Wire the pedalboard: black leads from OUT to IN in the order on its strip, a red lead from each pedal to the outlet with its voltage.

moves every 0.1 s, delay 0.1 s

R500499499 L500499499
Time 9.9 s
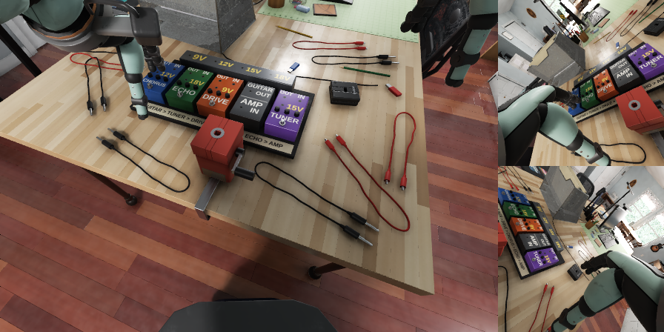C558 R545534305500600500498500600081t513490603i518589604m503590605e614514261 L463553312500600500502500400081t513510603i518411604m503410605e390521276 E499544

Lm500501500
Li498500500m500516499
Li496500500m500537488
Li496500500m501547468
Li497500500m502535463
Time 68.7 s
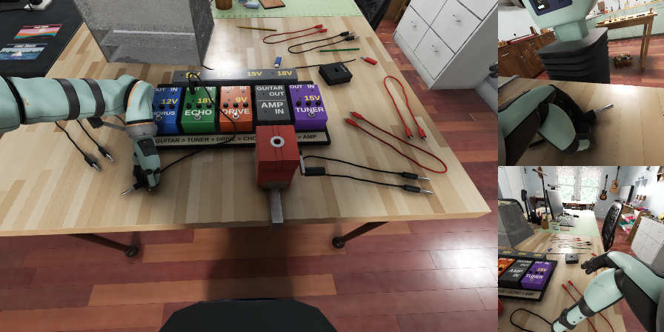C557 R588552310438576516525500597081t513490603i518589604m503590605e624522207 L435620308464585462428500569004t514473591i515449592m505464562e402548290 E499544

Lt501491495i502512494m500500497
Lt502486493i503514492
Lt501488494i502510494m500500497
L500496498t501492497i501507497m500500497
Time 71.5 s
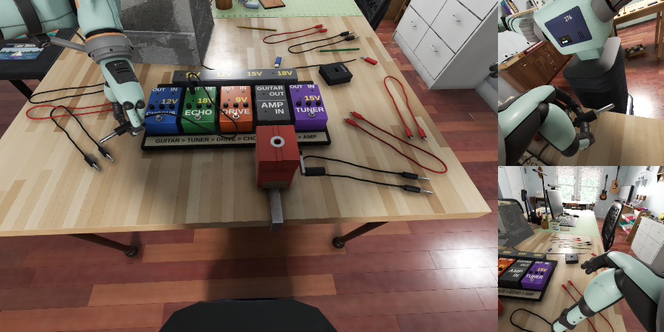C557 R588552310438576516525500597081t513490603i518589604m503590605e624522207 L446578315478595477425499566003t515473590i516451592m506462553e398526284 E499544

L535493521519494484500t502488494i502511493
L536493521519495484500t502487494i502512493
L536494521519495484500t502486493i503513492e501506502
L536495521519494484500e501509503
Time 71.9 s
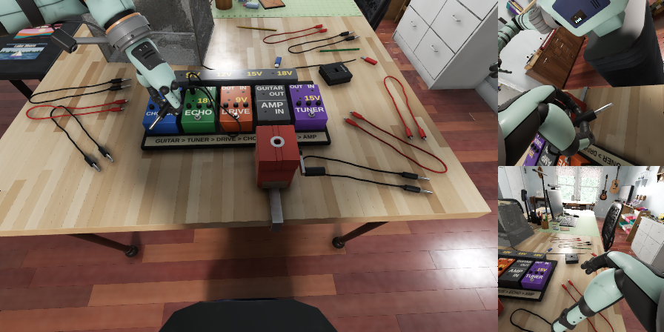C557 R588552310438576516525500597081t513490603i518589604m503590605e624522207 L462576326501600503419499559003t515472590i515451591m506462553e398529285 E499544

L537494521519494484500e502512504
L537495521519494483500
L536495521519494483500
L536496521520494484500
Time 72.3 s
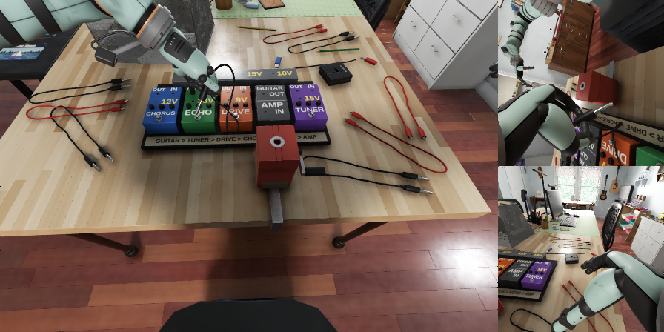C557 R588552310438576516525500597081t513490603i518589604m503590605e624522207 L482574338525590534414505551002t515472590i515451591m506462553e399535287 E499544

L537496521520495484500
L537496521519495484500
L535498521518494485500
L530503517516495487500
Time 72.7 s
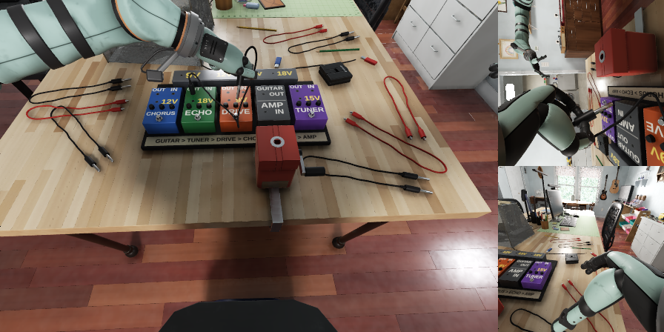C557 R588552310438576516525500597081t513490603i518589604m503590605e624522207 L497572347539573557412511547002t515472590i515451591m506462553e403542290 E499544

L524508513514496489500
L516512508510497493500
L509514504506499496500
L504512501t501488494i502512493
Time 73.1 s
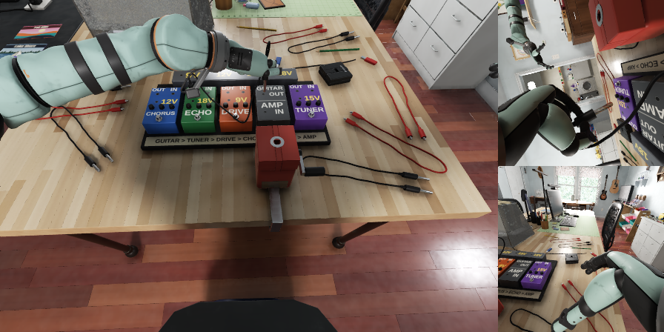C557 R588552310438576516526500597081t513490603i518589604m503590605e624522207 L508575354545554571412516544002t515472590i515451591m506462553e408551292 E499544

L501508499t501493497i502508496
L499504499t500495498i500506497
Lt501495498
hold
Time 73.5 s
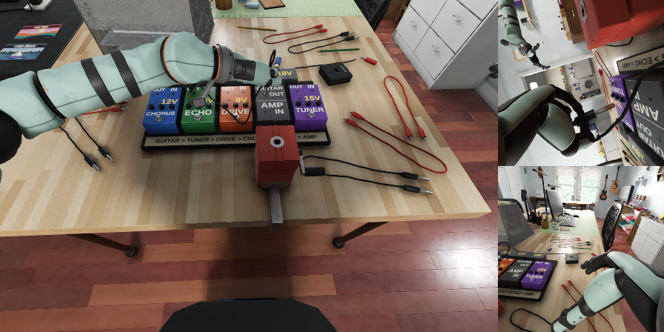C557 R588552310438576516525500597081t513490603i518589604m503590605e624522207 L509579355546551573412516544003t515472590i516451591m506462553e410555293 E499544

Li501506497
hold
L499499498
L498502498502499502500
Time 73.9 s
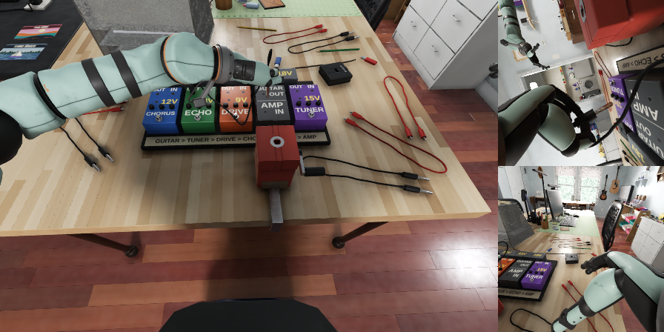C557 R588552310438576516525500597081t513490603i518589604m503590605e624522207 L509580355546551573412516544003t515473590i515451591m506462553e410555293 E499544

L498506499503500504500
L497511500504500506500
L496516500504500507500
L497515499503500505500
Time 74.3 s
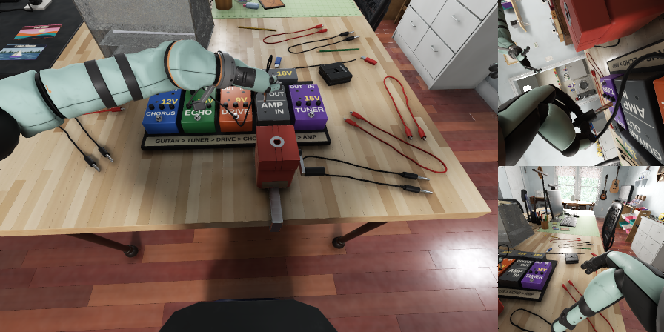C557 R588552310438576516525500597081t513490603i518589604m503590605e624522207 L508584356542551575411507545003t515473590i515451591m506462553e410554293 E499544

L499513499501500503500
L499509499
L499505498
hold
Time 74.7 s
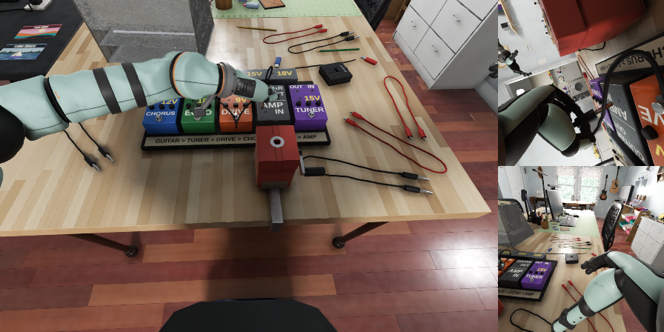C557 R588552310438576516525500597081t513490603i518589604m503590605e624522207 L508590356540551576411503545003t515473590i515451591m506462553e411555293 E499544

hold
hold
hold
hold
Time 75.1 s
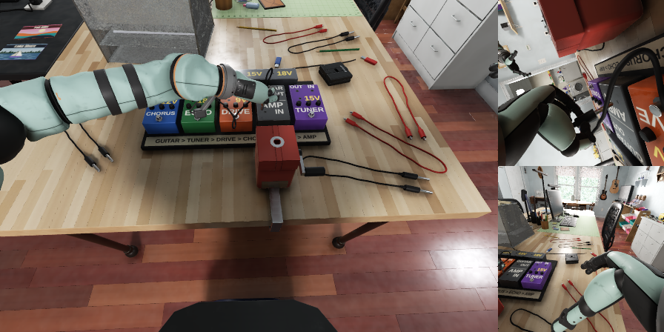C557 R588552310438576516525500597081t513490603i518589604m503590605e624522207 L508590356540551576411503545003t515473590i515451591m506462553e411555293 E499544

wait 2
L501501500
L502504502
L502504502
L503502501501500499500
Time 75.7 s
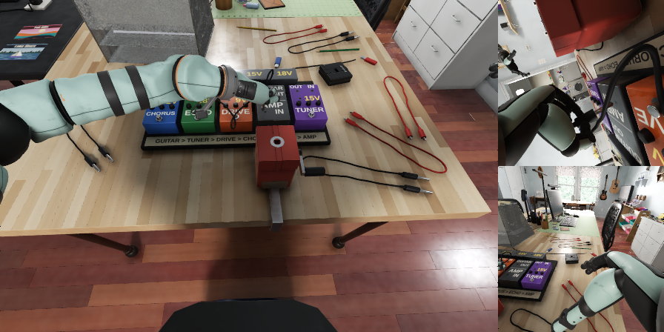C557 R588552310438576516525500597081t513490603i518589604m503590605e624522207 L508592357540552576411503545003t515473590i515451591m506462553e412557293 E499544

L504502500
L503502500
L501502500t500493497i501507497
L500501499
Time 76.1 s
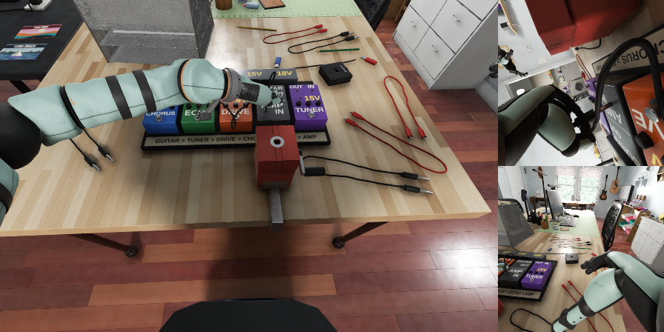C557 R588552310438576516525500597081t513490603i518589604m503590605e624522207 L510593357540551576411504545003t515473590i515451591m506462553e414559294 E499544

L498500496
L497500494
L496500494
L496501495
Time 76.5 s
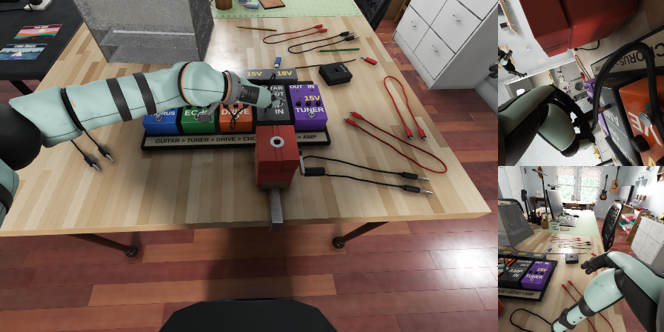C557 R588552310438576516525500597081t513490603i518589604m503590605e624522207 L510594356540551576411504545003t515473590i515451592m506462553e413559293 E499544

L497500496
L499499497
hold
hold
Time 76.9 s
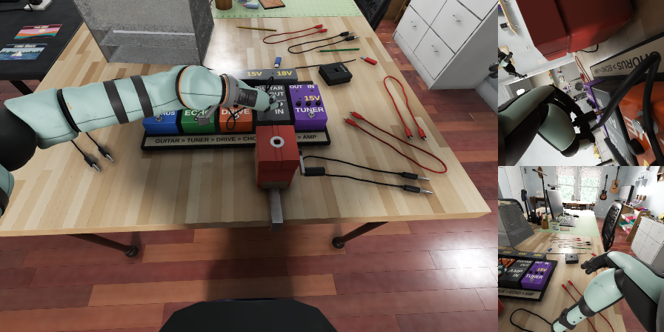C557 R588552310438576516525500597081t513490603i518589604m503590605e624522207 L509595355540551576411504545003t515473590i515451592m506462553e412559293 E499544

L499502498t501491496i502509495
L499506498t501487494i502512493
L499508499
L499510499t502485492i502515490
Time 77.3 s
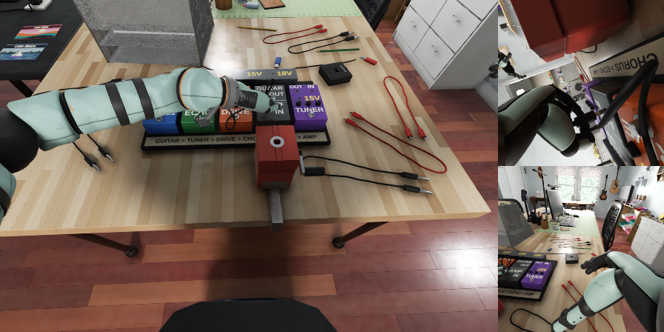C557 R588552310438576516525500597081t513490603i518589604m503590605e624522207 L509597355540550576411504545003t514472590i518451592m506462553e412561293 E499544

L498510499t503482490i500518487
L498510499t504480488i501520485
L498509500t506478487i504521484
L498510500t507476485i505523482
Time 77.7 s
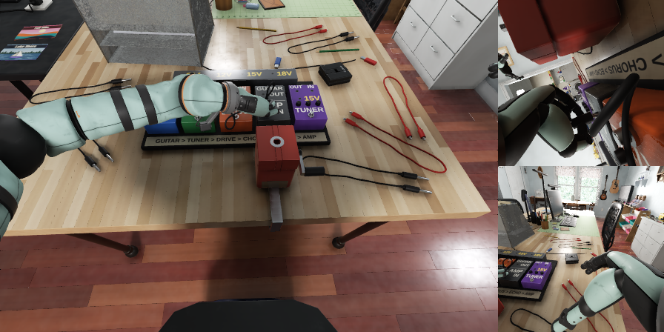C557 R588552310438576516525500597081t513490603i518589604m503590605e624522208 L509600356541550576411504545002t511471589i515451592m506462553e413563293 E499544

L499510500t508476484i506524480
L499508501
L498505500
hold
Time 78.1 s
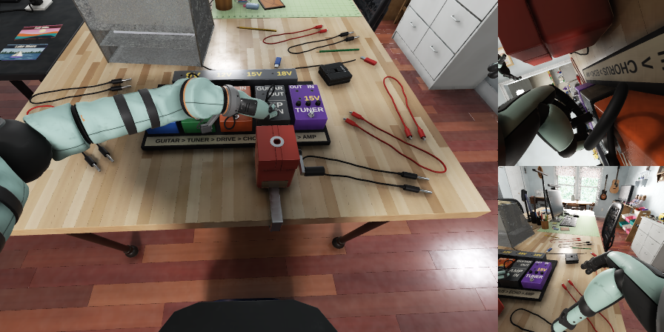C557 R588553311438576516525500597081t513490603i518589604m503590605e624522208 L509602356541551576411504545001t511471589i515451592m506462553e413565292 E499544

hold
L498505500
L498507501
hold
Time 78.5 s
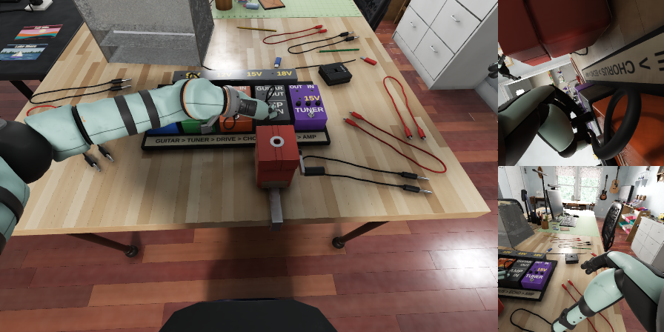C557 R588552310438576516525500597081t513490603i518589604m503590605e624522208 L509602356541550576411504545001t511470589i515451592m506462553e413566292 E499544

hold
hold
L499505499
L499503498
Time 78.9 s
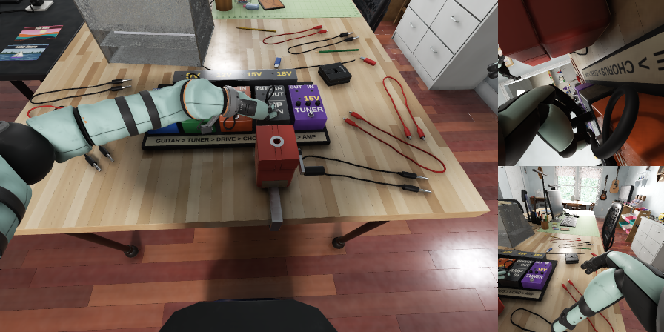C557 R588553311438576517525500597081t513490603i518589604m503590605e624522209 L509602357541550576411504545001t511470589i515451592m506462553e413566293 E499544

L499500497
L499498497
L499497498
L499497498
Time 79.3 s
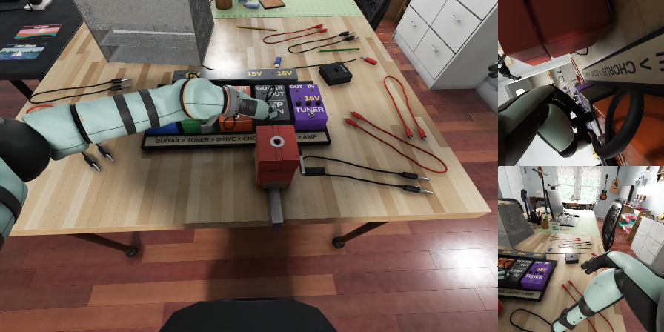C557 R588552310438576516525500597081t513490603i518589604m503590605e624522207 L509602355540551576411504545001t511470589i515451592m506462553e413564292 E499544

Lt507475483i506525480
Lt506478486i505522483
Lt505481489i504519487
Lt504485492i503516490m500499499
L499498498t504487494i503514492
Lt503492496i501509494m500500501
Lt503501500i500499498m500502506
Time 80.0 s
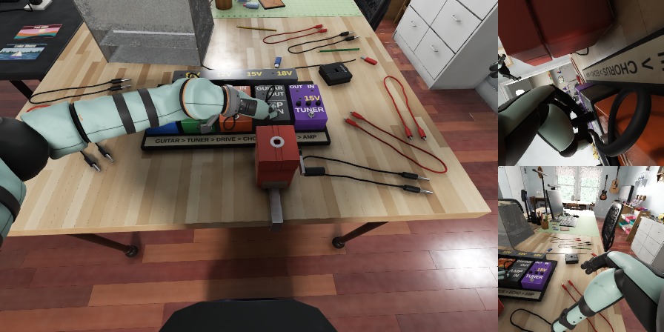C557 R588552310438576516525500597081t513490603i518589604m503590605e624522207 L509602355540551576411504545002t512471590i515451592m506462552e413564292 E499544

Lt502506501i499492499m500502509
Lt502507502i499491500m500501508
Lt501507501i499492500
Lt500503500i499497500
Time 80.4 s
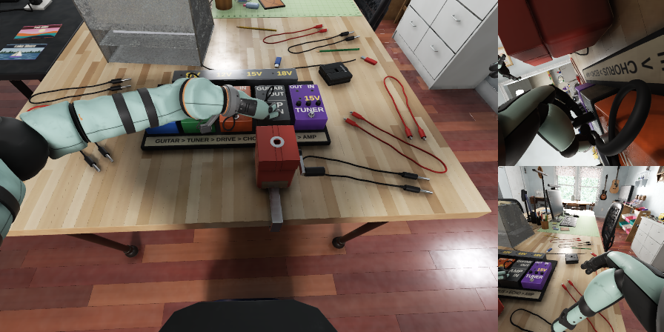C557 R588552310438576516525500597081t513490603i518589604m503590605e624522207 L509601355540551576411504545011t514477591i514444591m506464560e413564292 E499544

Lm499499502
Li500501500m499499502
L499497497
L497494494m500500502
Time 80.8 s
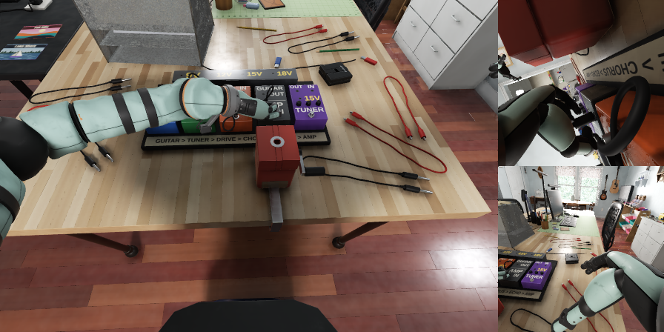C557 R588552310438576516525500597081t513490603i518589604m503590605e624522207 L509601355540551576411504545014t514479591i514442591m505463562e413564292 E499544

L496487492
L495481490
L495473491m500500499
L496467492
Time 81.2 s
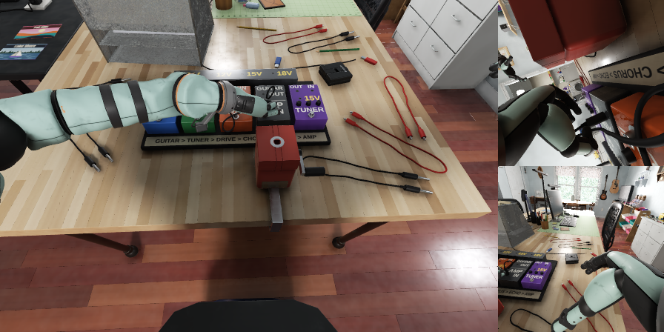C557 R588552310438576516525500597081t513490603i518589604m503590605e624522207 L507594352540550576411504545014t514479591i514442591m505463563e409555292 E499544

L496464491
L495464489
L492468484
L490473480
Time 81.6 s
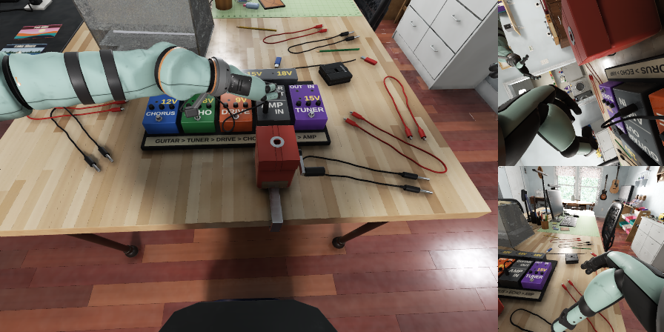C557 R588552310438576516525500597081t513490603i518589604m503590605e624522207 L505581348540551576411504545014t514479591i514442591m505463562e406544291 E499544

L491482482
L494489487e493491495
L497494493e497499498
L499498496499500500500e499503500
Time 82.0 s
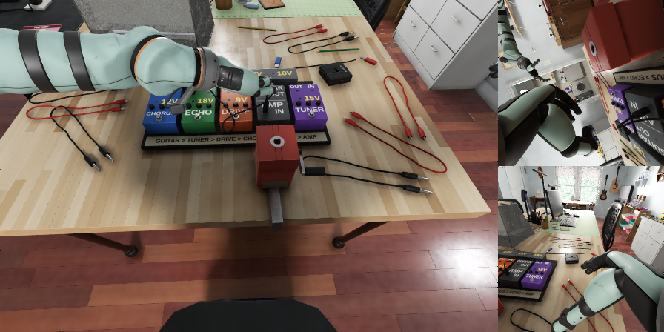C557 R588552310438576516525500597081t513490603i518589604m503590605e624522207 L502574342540550576411504545014t514479591i514442591m505463562e401534288 E499544

hold
L500499498
hold
B502507497
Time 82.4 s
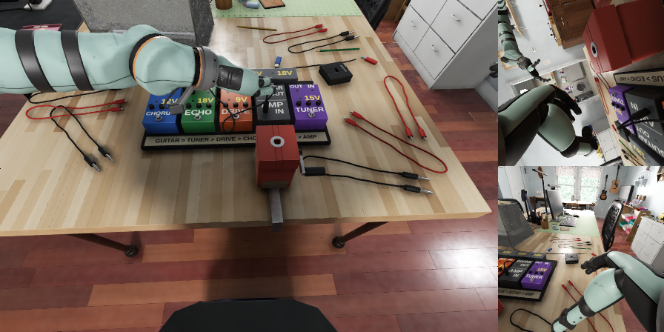C557 R588552310438576516525500597081t513490603i518589604m503590605e624522207 L502574342540551576411504545014t514479591i514442591m505463562e401534288 E499544

B504519492
B507532487
B510542483
B512551479
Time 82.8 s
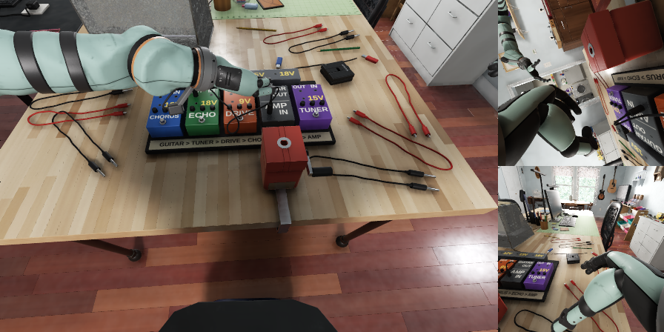C557 R587553310437576516525500597081t513490603i518589604m503590605e624522208 L501574342540551576411504545014t514479591i514442591m505463562e400534287 E499544

B513557476
B514560475
B513559476
B512554478
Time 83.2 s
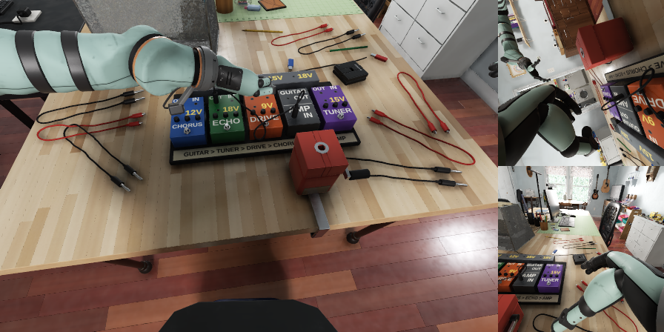C557 R588552310438577516525500597081t513490603i518589604m503590605e624522207 L502574342540551576411504545014t514479591i514442591m505463562e401534288 E499544

B511547481
B509538484
B506527489
B503514494
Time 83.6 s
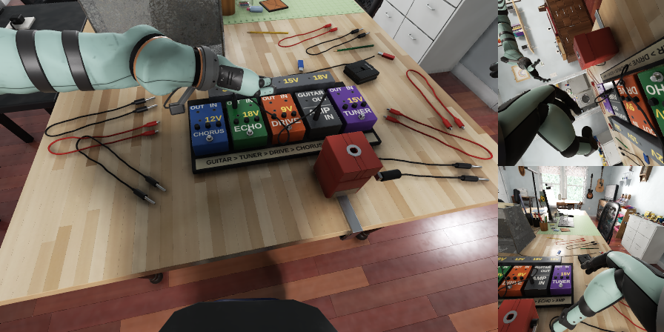C558 R588552310438577516526500597081t513490603i518589604m503590605e627522207 L502574342541551576411504545014t514479591i514442591m505463562e403534287 E499544

hold
hold
hold
hold
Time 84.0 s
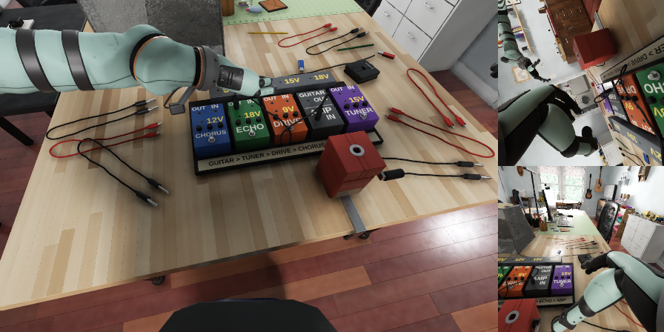C557 R588552310437576517526500597081t513490603i518589604m503590605e623522207 L502574342540551576411504545014t514479591i514442591m505463562e400534288 E499544

hold
hold
hold
hold
